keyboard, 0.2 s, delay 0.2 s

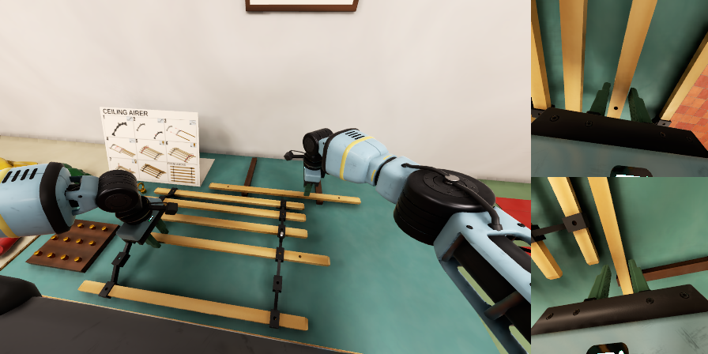R 156 498 452, -1 100 0, 14 0 99, 32. L -313 494 254, 1 100 0, -14 0 -99, 33. Base. Head 8 44. Camera 561, 0 69 72, 100 0 0

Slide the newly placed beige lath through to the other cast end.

L> x33
